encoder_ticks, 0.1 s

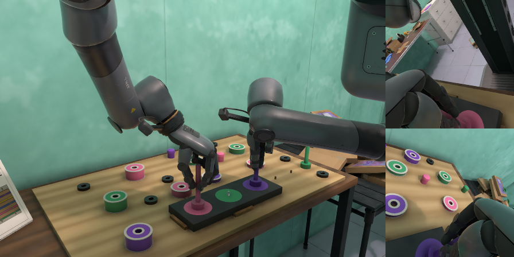R joints -3 3 -46 103 -38 -104 93, 416 -87 97, 0 0 -100, 57 -82 0, 0, tips 18 39 123, 24 55 123, 6 56 124, -14 42 56. L joints 79 50 -119 85 -33 50 57, 430 104 98, 2 0 -100, 68 73 1, 4, tips 17 -36 123, 24 -54 124, 6 -58 125, -13 -42 57. Torso joints 757. Camera -78 562 447, 72 -63 -31, -66 -75 0
2012,2079,1522,3222,1621,866,3107,0,18,39,123,24,55,123,6,56,124,-14,42,56,2951,2620,691,3017,1676,2618,2697,4,17,-36,123,24,-54,124,6,-58,125,-13,-42,57,757

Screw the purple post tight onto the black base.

2042,2035,1545,3168,1618,790,3210,0,18,42,122,24,54,122,6,54,123,-13,42,57,2953,2619,689,3018,1675,2616,2702,8,17,-33,123,25,-58,124,6,-62,125,-13,-41,57,757
